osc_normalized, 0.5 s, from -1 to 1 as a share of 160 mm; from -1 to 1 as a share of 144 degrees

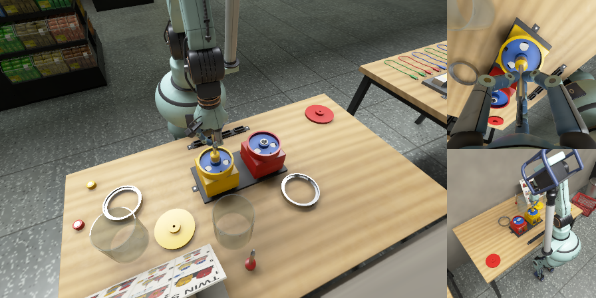R 355 -48 221, 1 0 -100, -100 -7 -1, 5, tips 0 -12 145, 9 4 145, -8 6 144. Base. Camera 793 -185 718, -61 24 -76, 39 92 -3

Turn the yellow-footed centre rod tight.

[-0.002, 0.001, 0.001, 0.000, 0.000, 0.001, 1.00, -0.006, -0.119, 0.091, 0.147, 0.073, 0.144, -0.119, 0.103, 0.132, 0.000, 0.000, 0.000]
